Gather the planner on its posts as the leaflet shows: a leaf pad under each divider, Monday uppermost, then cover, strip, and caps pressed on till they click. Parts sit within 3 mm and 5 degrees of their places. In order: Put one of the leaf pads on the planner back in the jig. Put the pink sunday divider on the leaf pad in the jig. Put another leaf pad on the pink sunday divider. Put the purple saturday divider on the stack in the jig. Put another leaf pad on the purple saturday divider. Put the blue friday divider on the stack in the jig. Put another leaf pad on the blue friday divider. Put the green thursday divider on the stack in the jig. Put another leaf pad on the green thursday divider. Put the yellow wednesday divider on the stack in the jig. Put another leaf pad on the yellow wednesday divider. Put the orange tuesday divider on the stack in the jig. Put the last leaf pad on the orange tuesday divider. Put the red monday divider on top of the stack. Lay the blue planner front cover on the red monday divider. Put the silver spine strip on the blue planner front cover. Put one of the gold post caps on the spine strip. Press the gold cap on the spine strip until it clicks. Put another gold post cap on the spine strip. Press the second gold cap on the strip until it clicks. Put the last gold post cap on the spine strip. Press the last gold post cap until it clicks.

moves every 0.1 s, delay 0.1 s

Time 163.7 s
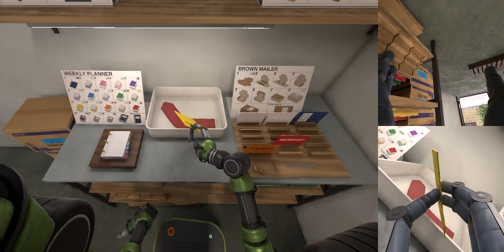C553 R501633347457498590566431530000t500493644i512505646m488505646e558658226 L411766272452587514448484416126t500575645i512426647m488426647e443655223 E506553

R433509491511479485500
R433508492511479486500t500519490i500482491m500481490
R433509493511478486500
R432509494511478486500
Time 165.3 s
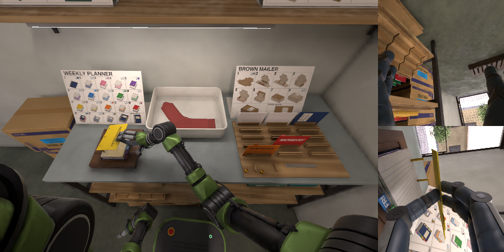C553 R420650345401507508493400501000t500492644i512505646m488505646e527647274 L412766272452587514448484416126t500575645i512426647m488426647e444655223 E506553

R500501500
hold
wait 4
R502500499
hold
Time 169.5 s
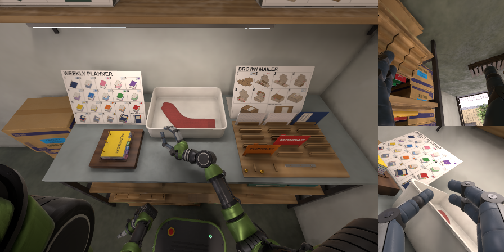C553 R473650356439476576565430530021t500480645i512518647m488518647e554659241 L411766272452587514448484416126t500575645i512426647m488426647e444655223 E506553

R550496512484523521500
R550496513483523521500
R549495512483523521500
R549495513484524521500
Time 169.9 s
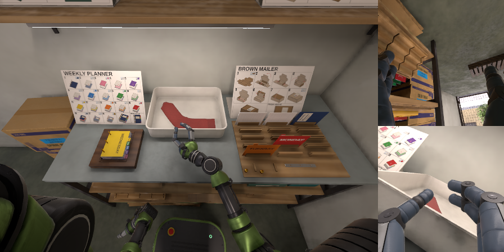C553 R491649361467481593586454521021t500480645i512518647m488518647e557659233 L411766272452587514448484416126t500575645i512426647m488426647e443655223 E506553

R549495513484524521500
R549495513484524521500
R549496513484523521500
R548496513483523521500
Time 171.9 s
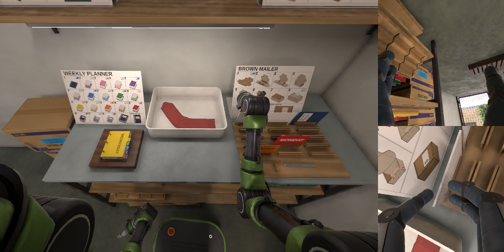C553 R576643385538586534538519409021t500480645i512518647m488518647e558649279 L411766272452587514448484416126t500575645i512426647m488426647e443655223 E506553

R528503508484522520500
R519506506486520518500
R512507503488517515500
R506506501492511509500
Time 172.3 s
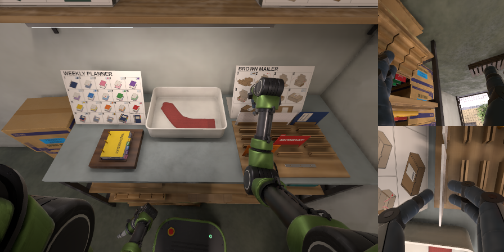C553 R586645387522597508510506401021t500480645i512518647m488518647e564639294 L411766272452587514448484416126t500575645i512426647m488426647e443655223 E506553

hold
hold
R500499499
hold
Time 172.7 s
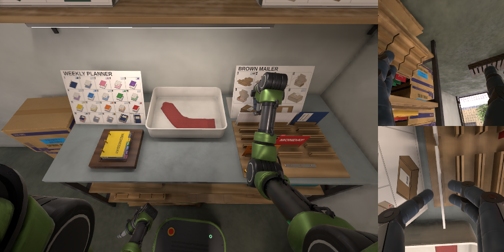C553 R587646387514599499500499400021t500480645i512518647m488518647e566636297 L411766272452587514448484416126t500575645i512426647m488426647e443655223 E506553

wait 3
R499499499
hold
hold
R499508500501500501500t500504500i500494500m500495500
R500516500
R500520500501501501500t500504500i500494500m500495500
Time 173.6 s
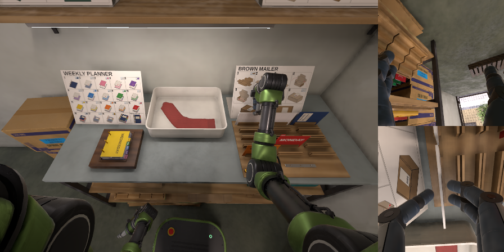C553 R587648388514599500500500400017t500482645i512516647m488516647e566636297 L411766272452587514448484416126t500575645i512426647m488426647e443655223 E506553

R500518499t500504500i500494500m500495500
R500511499t500504500i500494500m500495500
R500506499t500504500i500494500m500495500
Rt500504500i500494499m500495500
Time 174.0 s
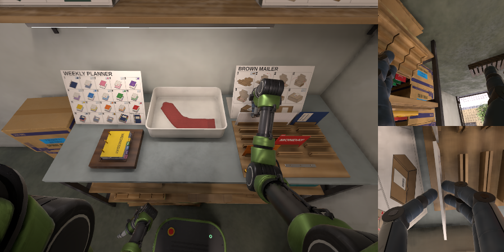C553 R587653388513599500499500400005t500487645i512509647m488510647e566638295 L411766272452587514448484416126t500575645i512426647m488426647e443655223 E506553

R500500499t500504500m500495500
R500491499t500504498i500496498m500497498
R500481499501499500500t500512494i500489495m500491495
R499468499503496499500t500520489i500483491m500485492
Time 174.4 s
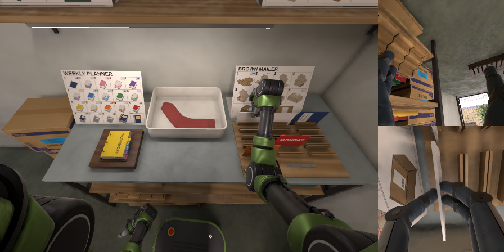C553 R587653388513599500499501400001t500489645i512506647m488507646e566638295 L411766272452587514448484416126t500575645i512426647m488426647e443655223 E506553

R497462498505492497500t500521488i500481490m500484492
R490460496510486493500t500521488m500484492
R483462495514481489500
R473466492517478485500t500520489
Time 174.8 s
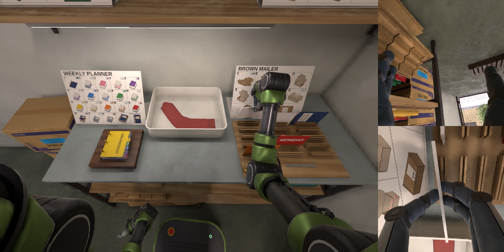C553 R585641387518598509510508401000t500491644i512506646m488506646e566637296 L411766272452587514448484416126t500575645i512426647m488426647e443655223 E506553

R466468491518478483500i500481490
R458471489519479481500
R454473489519480480500
R450477488519481479500
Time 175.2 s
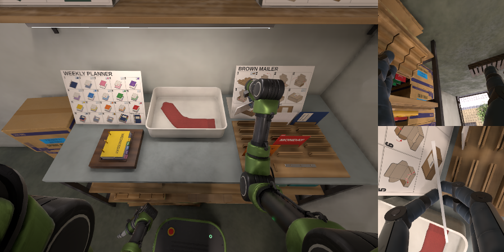C553 R574630386531588536537523410000t500491644i512506646m488506646e560643289 L411766272452587514448484416126t500575645i512426647m488426647e443655223 E506553

R448481487519482478500
R447486486519482478500
R446491485519482479500
R447497484520481479500
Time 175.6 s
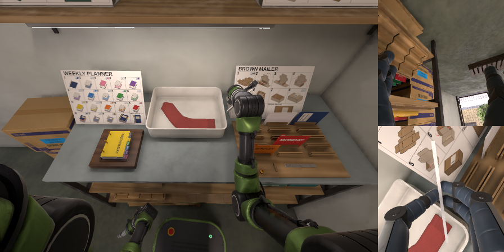C553 R557623382541568561562528427000t500491644i512506646m488506646e552650276 L411766272452587514448484416126t500575645i512426647m488426647e443655223 E506553

R447502483520481480500
R448507483520480480500
R448510483520480480500
R448513483519479480500
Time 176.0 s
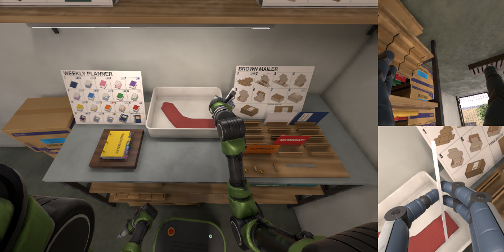C553 R539623378538542582582525449000t500491644i512506646m488506646e550656259 L411766272452587514448484416126t500575645i512426647m488426647e443655223 E506553

R447515483519479480500
R447515483519479480500
R447514484519479480500
R447513485519479480500
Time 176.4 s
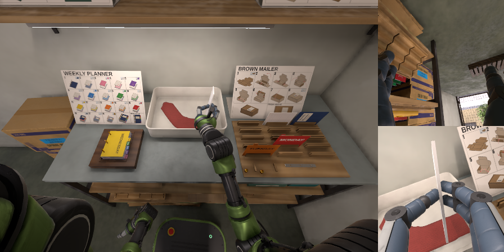C553 R521628373524515596596512475000t500491644i512506646m488506646e553658244 L411766272452587514448484416126t500575645i512426647m488426647e444655223 E506553

R448512486518479480500
R448512486518479480500
R448511487518478480500
R447510487518478480500
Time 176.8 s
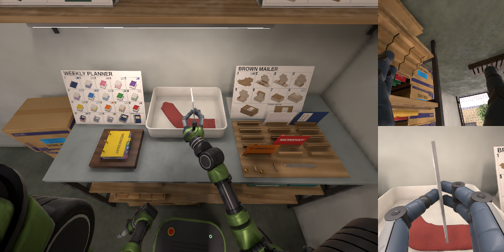C553 R503632368501491600600491498000t500491644i512506646m488506646e555659238 L411766272452587514448484416126t500575645i512426647m488426647e444655223 E506553

R448509487519478480500
R448509487519478479500
R449509487519478479500
R449508487518478479500t500519490i500480490
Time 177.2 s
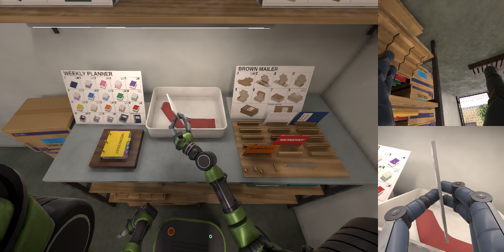C553 R485635364473474593592466517000t500491644i512506646m488506646e555659239 L411766272452587514448484416126t500575645i512426647m488426647e444655223 E506553

R450508487518478479500
R449509487517478479500
R449509487517478479500
R448509487517479478500
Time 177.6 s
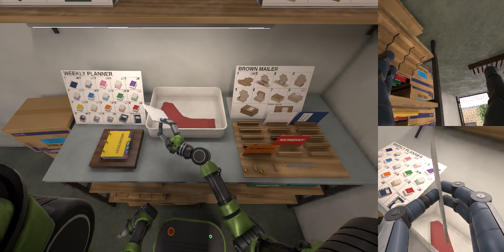C553 R467638360444467576575441529000t500491644i512506647m488506646e551658245 L411766272452587514448484416126t500575645i512426647m488426647e444655223 E506553

R448509486517479478500
R446509486516479477500
R446509486516479477500
R446509487516479477500
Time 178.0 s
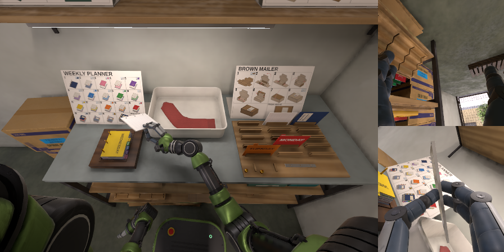C553 R448641355420471553550419530000t500491644i512506647m488506646e545656255 L411766272452587514448484416126t500575645i512426647m488426647e444655223 E506553

R447510487516478478500
R450511488516478479500
R455512489517478481500
R462512491517478483500
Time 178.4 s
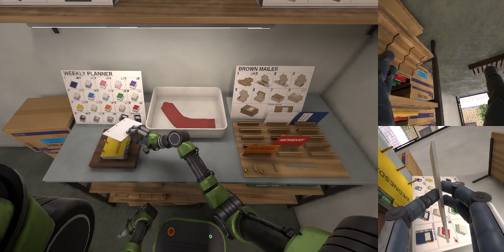C553 R430646350405486527521405522000t500491644i512506647m488506646e536652267 L412766272452587514448484416126t500575645i512426647m488426647e444655223 E506553

R470512493516478485500
R480511495514480488500
R489510497512483491500
R496506498508489495500
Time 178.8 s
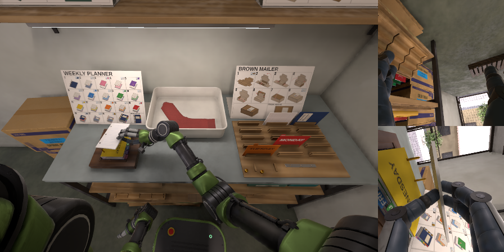C553 R420650348400499501501400506000t500491644i512506647m488506646e527645277 L412766272452587514448484416126t500575645i512426647m488426647e444655223 E506553

hold
Ri500480489
hold
hold
hold
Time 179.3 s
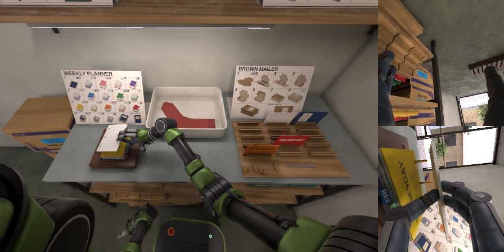C553 R419652347400503494497400501000t500491644i512506647m488506646e525642281 L412766272452587514448484416126t500575645i512426647m488426647e444655223 E506553

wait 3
R501504500499495501500
R501508501497491502500
R501511501497491503500
R501511500498495501500
R501509499499498496500
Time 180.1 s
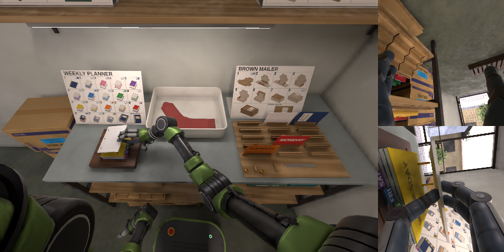C553 R419654348401501487499400503000t500491644i512506647m488506646e523640284 L412766272452587514448484416126t500575645i512426647m488426647e444655223 E506553

R500506499500500491500
R500503499500500491500
Rt500518491i500479488
hold
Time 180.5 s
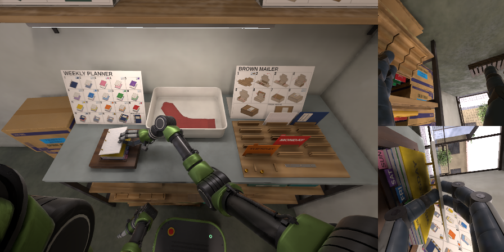C553 R419657347401507486492400504000t500491644i512506647m488506646e522638285 L412766272452587514448484416126t500575645i512426647m488426647e444655223 E506553

hold
hold
R502497499t500514493i500484491m500487494
R505495499t500505498i500494497m500496498
R513493499t500499500i500501500m500501500
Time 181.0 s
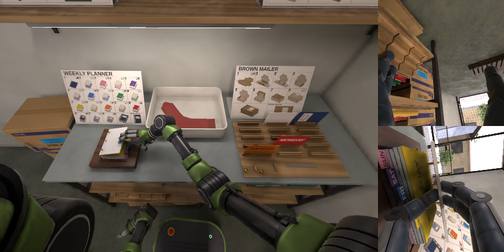C553 R419657347401509486490401504000t500491644i512505646m488506646e522638286 L412766272452587514448484416126t500575645i512426647m488426647e444655223 E506553

R522492499499501501500t500498500i500502500m500502500
R529490499495507506500t500498500i500503500m500503500
R532489499490513510500t500497500i500504500m500504500
R535490499485519514500t500492500i500511500m500509500
